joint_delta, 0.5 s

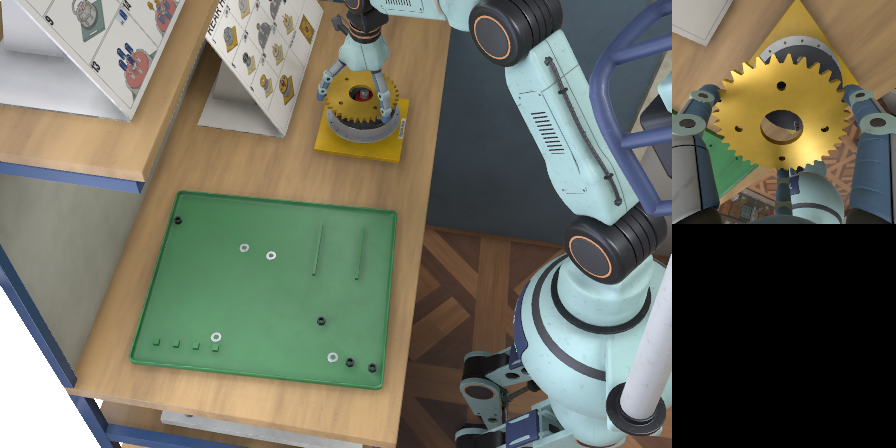R joints 40 31 82 6 62 123, 427 -353 129, -1 1 -100, -97 -25 0, 142, tips 0 -82 146, 68 37 147, -69 38 146. Torso joints 274. Base. Camera 290 795 1255, 9 -59 -81, -98 -17 1

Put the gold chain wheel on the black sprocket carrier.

R521532463501502482486t500514504i473489505m528487505 B500500500
